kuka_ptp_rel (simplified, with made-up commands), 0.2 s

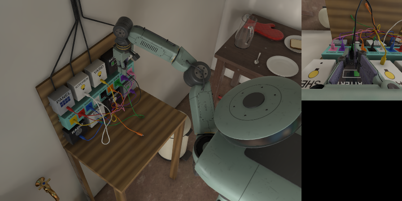R joints 53 120 -76 67 112 -108 21, 775 -139 313, 9 0 -100, 0 100 0, 11. Torso joints 603. Base. Camera 81 568 1250, 39 -51 -77, -80 -60 0

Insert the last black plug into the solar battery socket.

PTP_REL {A1 -0.74, A2 -0.32, A3 -0.41, A4 -0.82, A5 -0.49, A6 0.14, A7 -0.33}
GRIP(0.0)
